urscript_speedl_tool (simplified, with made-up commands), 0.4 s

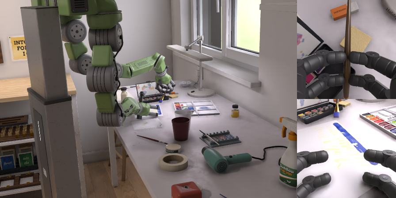R -22 628 1974, 40 37 84, 90 0 -43, 46, tips 18 -31 131, 18 31 131, -18 31 130, -18 -31 131. L 84 598 2260, 21 85 49, 89 5 -45, 1, tips 18 9 130, 18 -8 131, -18 -9 130, -18 10 130. Base. Camera 649, -1 27 96, 100 5 0

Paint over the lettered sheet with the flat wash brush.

right: speedl(in_tool([0.000, 0.000, 0.001, 0.00, 0.00, 0.00]), a=5)
right: rq_move(162)
right: set_thumb([0.000, 0.000, 0.000])
right: set_index([0.000, 0.000, 0.000])
right: set_middle([0.000, 0.000, 0.000])
right: set_ring([0.000, 0.000, 0.000])
left: speedl(in_tool([0.031, 0.001, -0.030, 0.00, 0.00, 0.00]), a=5)
left: rq_move(255)
left: set_thumb([0.000, 0.000, 0.000])
left: set_index([0.000, 0.000, 0.000])
left: set_middle([0.000, 0.000, 0.000])
left: set_ring([0.000, 0.000, 0.000])
set_base([0.000, 0.000, 0.000])
